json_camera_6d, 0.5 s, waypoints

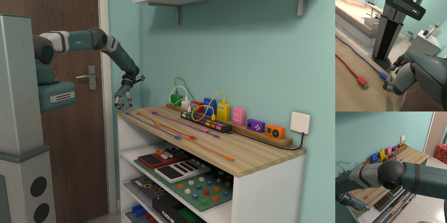R -222 -8 1508, 21 98 1, -71 16 -69, 9, tips 18 30 106, 18 64 108, 7 44 74. Base. Camera 376, 1 -97 -24
{"arm": {"position": [-0.222, -0.008, 1.508], "rotation": [0.674, -0.136, -0.726, -0.708, 0.164, -0.687], "gripper": 0.009, "thumb": [0.018, 0.030, 0.106], "index": [0.018, 0.064, 0.108], "middle": [0.007, 0.044, 0.074]}, "base": [0.000, 0.000, 0.000]}

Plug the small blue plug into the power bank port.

{"arm": {"position": [-0.213, 0.017, 1.507], "rotation": [0.660, -0.132, -0.740, -0.723, 0.159, -0.672], "gripper": 0.010, "thumb": [0.018, 0.030, 0.106], "index": [0.018, 0.065, 0.108], "middle": [0.007, 0.044, 0.073]}, "base": [0.000, 0.000, 0.000]}
